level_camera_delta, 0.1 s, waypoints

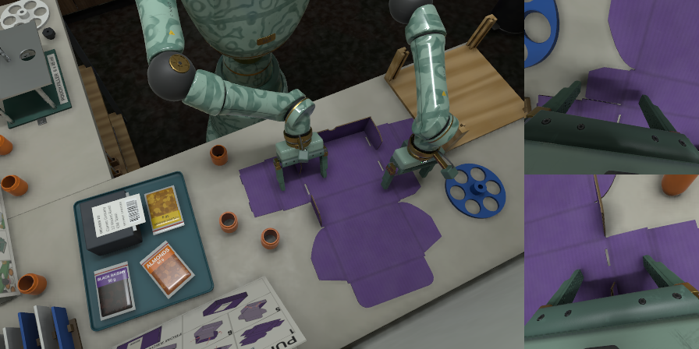R 116 889 375, 16 87 -47, -95 0 -32, 107. L 384 879 374, 2 98 -18, -95 -4 -31, 104. Camera 907, 1 92 40, 100 -1 0

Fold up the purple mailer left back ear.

R500512501500501499500 L500517498497500499500
